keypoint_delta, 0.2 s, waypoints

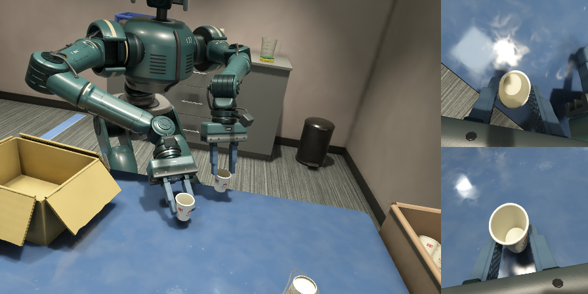R -23 468 639, 39 56 -73, -88 0 -47, 34. L 66 421 755, 11 95 -29, -92 -1 -40, 39. Camera 511, 6 43 90, 99 -14 0

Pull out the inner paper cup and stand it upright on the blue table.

R528503458504498504514498504 L501516499504500501495500498
